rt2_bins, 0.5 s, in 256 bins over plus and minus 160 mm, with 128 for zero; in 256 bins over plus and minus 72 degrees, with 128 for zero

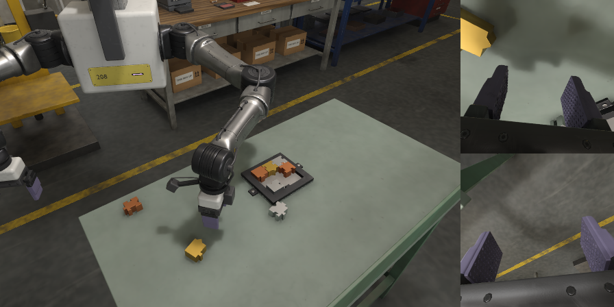R 529 -240 99, 0 0 -100, 0 -100 0, 94. L 642 265 67, 0 0 -100, -92 40 0, 64. Base. Camera 1139 226 690, -75 12 -65, 16 99 0

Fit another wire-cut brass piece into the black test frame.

0 128 128 128 128 128 128 0 171 85 120 128 128 97 81 128 128 128
